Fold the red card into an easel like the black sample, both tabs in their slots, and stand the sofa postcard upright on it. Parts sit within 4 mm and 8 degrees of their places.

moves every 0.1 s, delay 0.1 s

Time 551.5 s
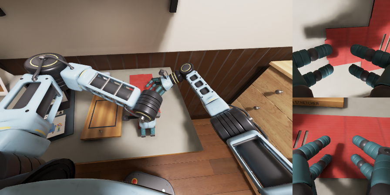C550 R506611354416554492488495599034t519475631i519525631m481525631r481475631e567578283 L501614304497597526490474596023t519520609i519480609m481480609r481520609e431550313 E513550

L501519493
L500518499e501507500
L500513504e499504500
L500505506e496499500
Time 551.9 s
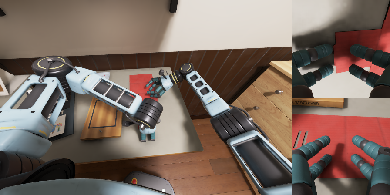C550 R506611354416554492488495599034t519475631i519525631m481525631r481475631e567577283 L501619302497597526490474596023t519520609i519481609m481480609r481520609e432552313 E513550

L499501508
L499500508
L499500508i500500501m500500501
R500509497 L499499508
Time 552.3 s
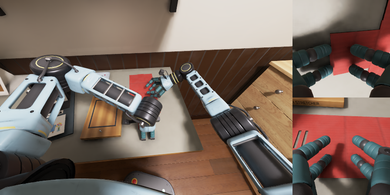C550 R506611355416554493488495599034t519475631i519525631m481525631r481475631e567578284 L501619304497597526490474596025t519520609i519478609m481478609r481520609e431552314 E513550

R500509497 L499498507
L499497507i500503500m500503500
L499496507i500505500m500505500
L499494507i500506499m500506499
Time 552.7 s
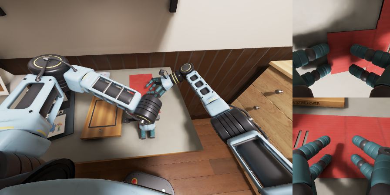C550 R506611354416554493488495599034t519475631i519525631m481525631r481475631e567578284 L501618305497597525490474596028t519520609i519475611m481476611r481520609e431551314 E513550

L500492507i500508498m500508498
L500492507i500510496m500509496
Li500511495m500511495
Li500512495
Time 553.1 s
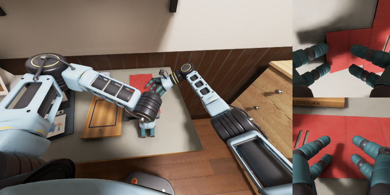C550 R506611355416554493488495599034t519475631i519525631m481525631r481475631e567578284 L501616306497597525490474596029t519520609i519475612m481475612r481520609e430550314 E513550

Li500513494m500512494
Li500513494m500513494
Li500513493m500513493
Li500513493
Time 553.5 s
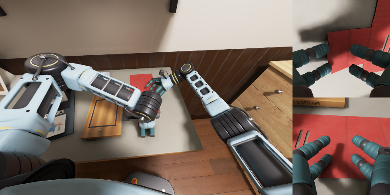C550 R506611355416554493488495599034t519475631i519525631m481525631r481475631e567578284 L501616306497597525490474596026t519520609i519478610m481478610r481520609e430550314 E513550

Li500513494m500512494
Li500512494m500511494
Rr500472501 Lm500510495
Li500508496
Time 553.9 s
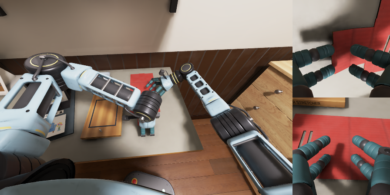C550 R506611354416554492488495599034t519475631i519525631m481525631r481467632e567578284 L501616307497597526490474596016t519520609i519488605m481487605r481520609e430550314 E513550

Rr500480500 Li500496503m500497502
Rr500488500 Li500492505m500493504
Rr500495501 Li500491504m500492504
Rr500501501
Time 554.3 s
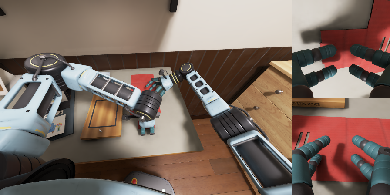C550 R506611354416554491488497599034t519475631i519525631m481525631r481455632e567578284 L501616307497597526490474596020t519520609i519483608m481483608r481520609e430550313 E513550

R500509499r500506501 Li500497501
Rr500510501
Rr500513501
Rr500516500
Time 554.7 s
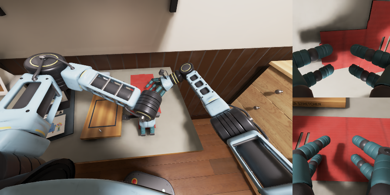C550 R506611353416554491488498599034t519475631i519525631m481525631r481457632e567578284 L501616307497597526490474596023t519520609i519481609m481481609r481520609e430550314 E513550

Rr500519500
Rr500522499
Rr500525498
Rr500527497
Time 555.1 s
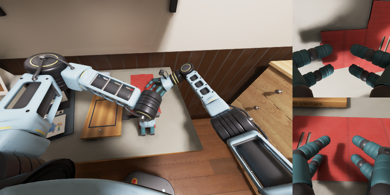C550 R506611353416554490487498599034t519475631i519525631m481525631r481459633e567578284 L501616307497597526490474596023t519520609i519481609m481481609r481520609e430550314 E513550

Rr500530496
Rr500532495
Rr500533493
Rr500524494
Rr500515496
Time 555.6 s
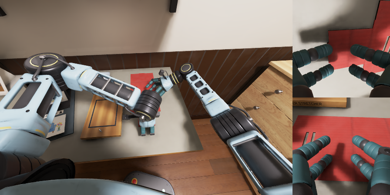C550 R506611353416554491487497599034t519475631i519525631m481525631r481484629e567578284 L501616307497597526490474596023t519520609i519481609m481481609r481520609e430550314 E513550

Rr500507499
Rm500500501r500503500
R500505501r500500501
R500500501r500497502
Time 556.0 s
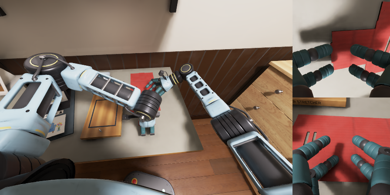C550 R506611354416554492488495599034t519475631i519525631m481525631r481488628e568579284 L501616307497597526490474596023t519520609i519481609m481481609r481520609e430550314 E513550

R501495502500503500500r500495502
R503491505499509500500m500501500r500493503
R506489507497515500500r500492502
R507491507497519500500r500492502e524512491
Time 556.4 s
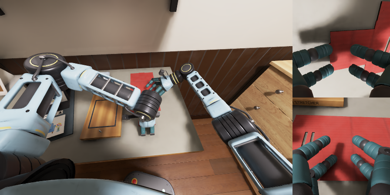C550 R506610354416555496493496600034t519475631i519525631m481525631r481483630e571581281 L501616307497597526490474596023t519520609i519481609m481481609r481520609e430550312 E513550

R508496506497518500500r500493501
R505503504498512501500
R503507502
R501510501
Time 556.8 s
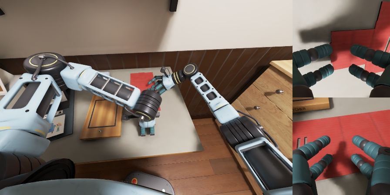C550 R508609357417555509510500599034t519475631i519525631m481526631r481475631e576583279 L501615307497597526490474596023t519520609i519481609m481481609r481520609e430549313 E513550

R500510500500501500500
R500508499
R500508498
hold
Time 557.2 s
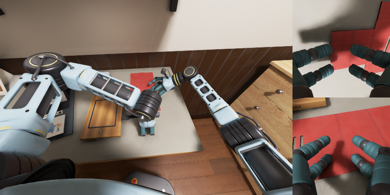C550 R509611358416554510512500599034t519475631i519525631m481526631r481475631e576584279 L501615307497597526490474596023t519520609i519481609m481481609r481520609e430550313 E513550

Rm500499500r500499500
hold
hold
Rm500498500r500498501 L502502497
L504504495500501500500
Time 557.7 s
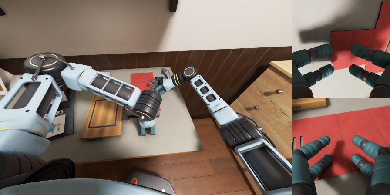C550 R509611358416554510512500599034t519475631i519525631m481526631r481475630e576584279 L501616307497597526490474596023t519520609i519481609m481481609r481520609e430550313 E513550

L504509495
L502514498
L500512502
L499508505
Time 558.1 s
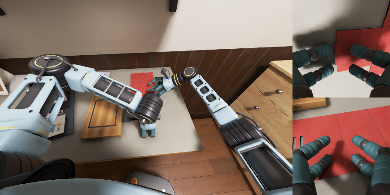C550 R509611358416554510512500599034t519475631i519525631m481526631r481475631e576584279 L502619306497597526491474596023t519520609i519481609m481481609r481520609e431552314 E513550

Rm500498500 L499502507
L499501509m500499501
Rm500497500r500497501 L499500508
Rr500497502 L500499507
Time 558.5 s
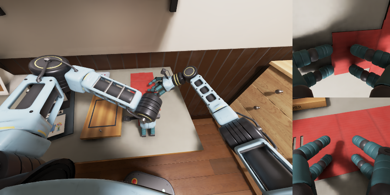C550 R509611358416554510512500599034t519475631i519525631m481526631r481475631e576584279 L502619308498597526491474596024t519520609i519480608m481480608r481520609e431552314 E513550

L500498506i500500501m500500501
L500497506i500501501m500501501
Rm500496500r500496502 L499496505
L499495505i500503500m500503500
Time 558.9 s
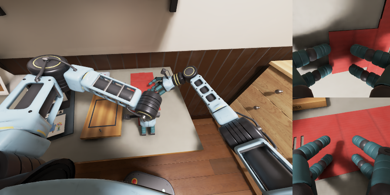C550 R509611358416554510512500599034t519475631i519525631m481527631r481476631e576584280 L501618309498597526491474596026t519520609i519477610m481477610r481520609e430551314 E513550

Rm500495500r500495501 L500493505
L500491506i500505498m500505498
Rm500495499r500495501 L500490507i500506497m500506497
Rr500495501 L499490508i500507497m500507497
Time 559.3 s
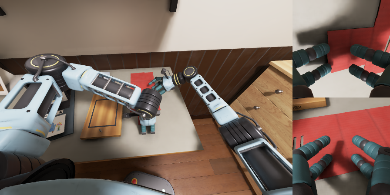C550 R509611358416554510512500599034t519475631i519525631m481526632r481476631e576584280 L501616310497597526491474596027t519520609i519476611m481476611r481520609e430550314 E513550

Rr500494501 L499493507i500508496m500508496
L500496506i500508496m500508496
Rr500492501 Li500509496m500509496
Li500509496m500509496
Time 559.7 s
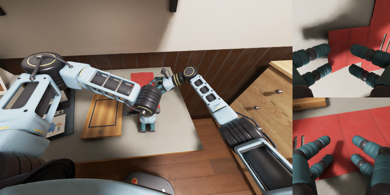C550 R509611359416554511512499599034t519475631i519525631m481526631r481477631e576584280 L501614310498597526491474596026t519520609i519478610m481478610r481520609e429549314 E513550

Rr500491502 Lm500509496
Rr500490502 Li500508496
L500500506i500508496m500508496
Rm500495499r500489502 L500497508m500508496
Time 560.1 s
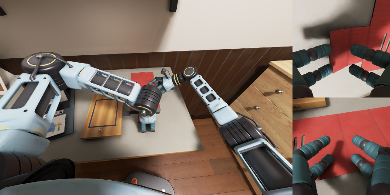C550 R509611359416554511512499599034t519475631i519525631m481526631r481478630e576584280 L501614310498597526491474596024t519520609i519480609m481480609r481520609e429549314 E513550

Rr500488502 L500494511
Rr500488502 L499492512i500503499m500504499
L499491511i500496502m500497502
Rm500499500 L498492512i500495503m500495503
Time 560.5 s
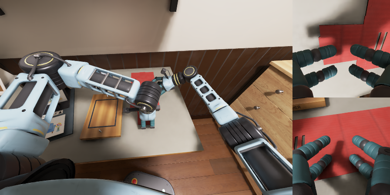C550 R509611358416554510512500599034t519475631i519525631m481522631r481475631e576584279 L501612313498597526491474596018t519520609i519485607m481485607r481520609e428548312 E513550

Rm500501500 L498494514i500495502m500495502
Rr500489502 L498497515501500500500e496496499
L499500516e498496499
Rm500501500 L499503514
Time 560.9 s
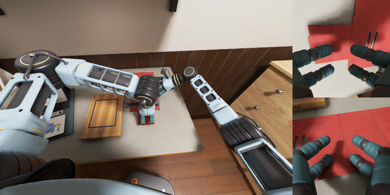C550 R509611358416554510512500599034t519475631i519525631m481523630r481476631e576584279 L500611318498596526491474596023t519520609i519481609m481481609r481520609e427548312 E513550

Rm500502501 L499506511501500500500
Rr500488503 L500507505500500500500
Rm500502501 L500509497498500500500t500497500i500503500m500502500r500497500
Rm500503501r500487503 L501509490494500500500t500496497i500506497m500506497r500494496
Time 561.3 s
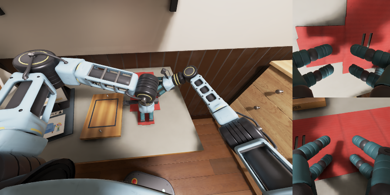C550 R509611358416554510512500599034t519475631i519525631m481523631r481476631e576584279 L500612321497596527491473596023t519520609i519480609m481481609r481520609e426547312 E513550

L501509486492500499500t500496500i500504500m500504500r500496500
Rm500503500r500486502 L501506489t500496498i500506497m500506497r500493497
Rm500504500 L501503494t500500502i500499502m500499502r500501502
Lt500498500i500502500m500502500r500498500
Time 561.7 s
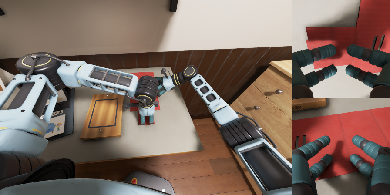C550 R509611358416554510512500599034t519475631i519525631m481524631r481476631e576584279 L501615317498598520491480598012t519515608i519486607m481486607r481514607e426549312 E513550

Rm500504501r500485502 L500500499499500500500t500500501i500499502m500499502r500501502
hold
L500500500r500501501
Rm500504501r500484502 Lt500503501i500497501m500497501r500503501
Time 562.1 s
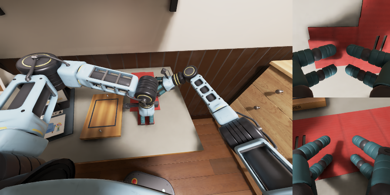C550 R509611358416554510512500599034t519475631i519525631m481525631r481476631e576584279 L501615317498598519491481598013t519514609i519486609m481486609r481514609e426549312 E513550

L500499494502500500500t500505500i500495500m500495500r500505500
L500497486504501500500
R500509498r500483502 L500496479505502501500i500497500m500497500
L500496476505502501500t500501500
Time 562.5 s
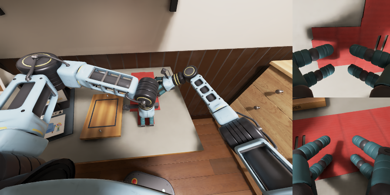C550 R509611358416554510512500599034t519475631i519525631m481525631r481476631e576584279 L501614313498598522491478597022t519519609i519481609m481481609r481519609e427549312 E513550

Rm500505501 L500501478504502501500
R500510498 L500507482
Rr500482501 L501514488
L500519494
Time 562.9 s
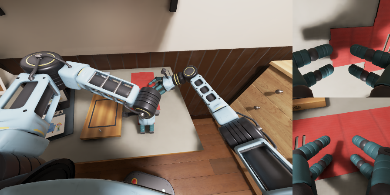C550 R509611358416554510512500599034t519475631i519525631m481525631r481476631e576584279 L501615307498597526493474596023t519519609i519481609m481481609r481519609e429549313 E513550

L500517500500500500500
Rm500506502 L499511504
Rr500482502 L499504507
L499502509
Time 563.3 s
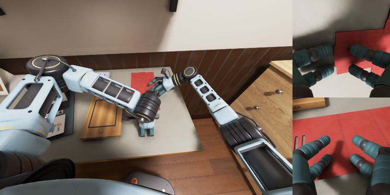C550 R509611358416554510512500599034t519475631i519525631m481525631r481475631e576584279 L501619308498597526493474596022t519519609i519481608m481481608r481519609e429551313 E513550

L499500509501500500500
Rm500506501r500482502 L500499508504500500500i500499501m500499501
L500497506509500500500
Rm500506501 L500496505515500501500
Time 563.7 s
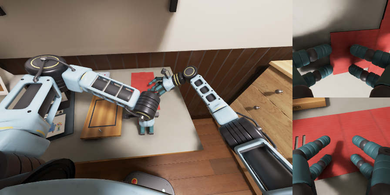C550 R509611359416554511512499599034t519475631i519525631m481525631r481475631e576584280 L501619310498596529494471596024t519519609i519479609m481479609r481519609e429551314 E513550

Rm500506501 L500494505519500501500m500501501
L500493505521500501500m500502500e519491503
L500491505522499501500i500504500m500503500e522491503
L500490506522499501500i500505499m500505499e525492502
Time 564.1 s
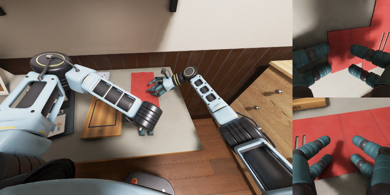C550 R509611359416554510512500599034t519475631i519525631m481526631r481475631e576584280 L500616311497588548494452587027t519519609i519476611m481476611r481519609e435549315 E513550

Rm500506501 L500490507518499501500i500507498m500506498e519492502
R499510499r500485502 L500491508m500507498
Rm500501501r500488502 L499492508504500501500i500506498m500507497
Rr500489502 L499493510500500500500i500506498
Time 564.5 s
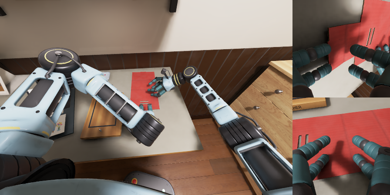C550 R509611359416554510512500599034t519475631i519525631m481530632r481470632e575584280 L500613312496579561494439579024t519519609i519479610m481478610r481519609e439547316 E513550

Rm500499500r500489501 L499494512497500500500m500507498
Rm500498500r500490501 L499495513495499500500
Rm500497500r500490501 L500497513495499500500m500506499
Rm500496499r500491501
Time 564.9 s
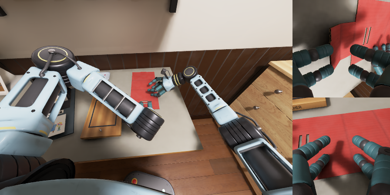C550 R509611359416554510512500599034t519475631i519525631m481530632r481470632e575584280 L500611314496582557495443582020t519519609i519483608m481482607r481519609e436546315 E513550

Rm500495499r500492501
Rm500495499r500494501 Li500499502m500501502
Rm500494499 Li500497502
Rm500493499r500496501 Li500496503m500499503
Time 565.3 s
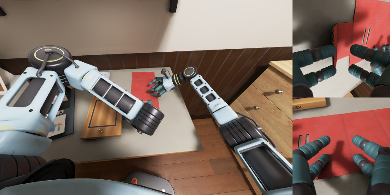C550 R509611358416554510512500599034t519475631i519525631m481529631r481470632e575584280 L500611314496583556495444583018t519519609i519485607m481485606r481519609e436545315 E513550

Rm500493499 L499502506499500500500i500495503m500498504
Rm500493499r500497501 L499500510494502499500i500494504m500497504
Rm500492499r500498501 L499498515489503499500i500494504m500496505
Rr500498501 L499498519485502499500i500494504m500496505
Rr500498501 L499500521483501499500i500494504
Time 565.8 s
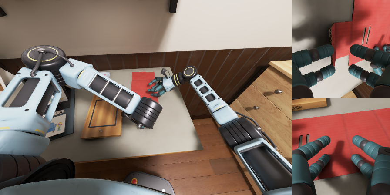C550 R509611359416554510512500599034t519475631i519525631m481525631r481472632e575584280 L500610316498587550496450587021t519519609i519482608m481483608r481519609e432545315 E513550

Rr500499501 L499503522483500499500i500494504m500496504
L498506522485500499500
Rr500500501 L498509520488500500500m500495505
R500509500r500501501 L498511516491500500500i500493505
